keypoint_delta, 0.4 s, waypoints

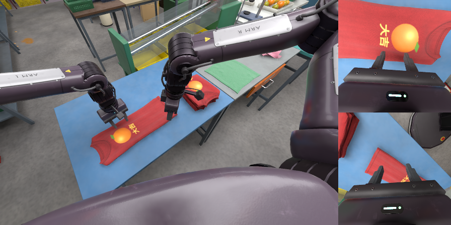R 7 461 316, -9 99 5, -17 3 -99, 62. L -238 551 311, 3 100 -3, -76 0 -65, 51. Base. Camera 612, 0 83 56, 100 0 0

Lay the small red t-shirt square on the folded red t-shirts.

R409537458520497506450495535 L509478550516496466533495481 B500500500
